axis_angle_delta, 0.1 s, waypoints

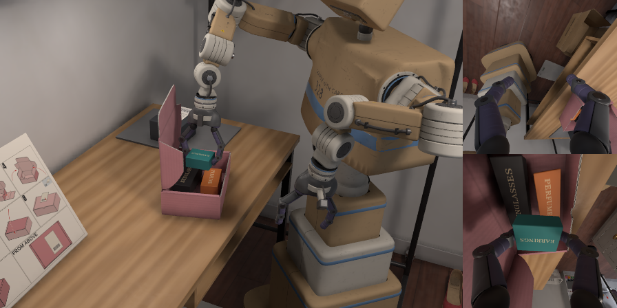R 449 -63 122, 11 16 -98, -82 58 1, 63, tips 0 -44 146, 0 36 146. L 313 304 136, 11 -18 -98, 96 -25 15, 91, tips 0 54 146, 0 -53 147. Base. Camera 825 1225 897, -30 -82 -49, -95 32 3

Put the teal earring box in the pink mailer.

right position: 3.2 5.4 -0.2; rotation: 0.06 -0.07 1.00 9.8; gripper: 4.7; thumb: 0.0 1.9 -0.3; index: 0.0 -2.8 -0.7
left position: 0.0 0.0 0.0; rotation: 0.38 -0.20 -0.90 0.6; gripper: 9.1; thumb: 0.0 0.0 0.0; index: 0.0 0.0 0.0
base: 0.0 0.0 0.1
